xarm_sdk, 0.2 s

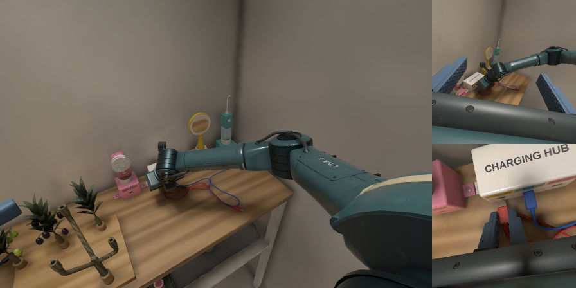R 624 -161 38, 52 1 -85, 0 -100 -1, 15. L 396 98 392, 43 -90 -7, -90 -43 -4, 110. Base. Head -32 37. Camera 103 -47 586, 68 -43 -60, -53 -85 0
right.set_servo_cartesian([623.7, -161.1, 37.8, -179.2, -31.3, -0.6])
right.set_gripper_position(115)
left.set_servo_cartesian([396.1, 98.4, 392.3, -147.6, -85.3, -97.0])
left.set_gripper_position(850)
base.move(0.0, 0.0, 0.0)
head.move(-32.3, 36.8)

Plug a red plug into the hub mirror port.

right.set_servo_cartesian([627.6, -160.5, 37.9, -179.2, -31.4, -0.5])
right.set_gripper_position(0)
left.set_servo_cartesian([396.1, 98.4, 392.3, -147.6, -85.3, -96.9])
base.move(0.2, 0.0, 0.0)
